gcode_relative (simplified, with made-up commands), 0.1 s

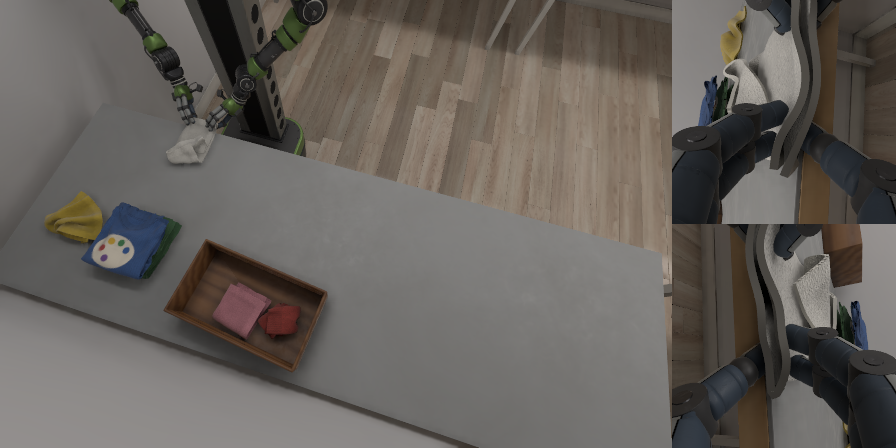R 278 -44 796, 81 53 -26, 31 0 95, 3, tips 0 -13 147, 12 7 148, -12 8 148. L 279 47 797, 80 -53 -27, -31 0 -95, 2, tips 0 13 147, 12 -5 148, -12 -8 148. Base. Camera 894 735 1835, -33 -9 -94, -28 96 1

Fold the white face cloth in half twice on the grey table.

T1 G91 G1 X0.0 Y0.0 Z0.0 A0.0 B0.0 C0.0 S0.0
T2 G91 G1 X0.0 Y0.0 Z0.0 A0.0 B0.0 C0.0 S0.0
